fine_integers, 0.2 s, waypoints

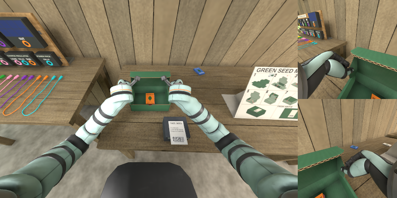R 548 -115 165, 59 40 -70, 59 -81 3, 0, tips 19 38 103, 17 50 106, 5 46 105. L 548 101 164, 58 -41 -70, -59 -80 -3, 0, tips 19 -38 102, 17 -52 107, 4 -46 106. Base. Head 0 44. Camera 147 0 558, 61 0 -79, 0 -100 0
54803,-11463,16525,-25796,-8519,-10869,0,1916,3795,10270,1680,5017,10620,454,4583,10505,54773,10052,16442,25744,-8619,10866,0,1886,-3850,10240,1739,-5164,10683,355,-4615,10591,0,0,0,11,7687

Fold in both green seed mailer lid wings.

53644,-10661,14438,-25470,-8760,-10505,0,1910,7146,7989,1546,2041,8963,425,3136,9695,53711,9357,14298,25423,-8816,10480,0,1940,-7113,7978,1522,-1946,8876,408,-3095,9713,1,4,5,14,7687
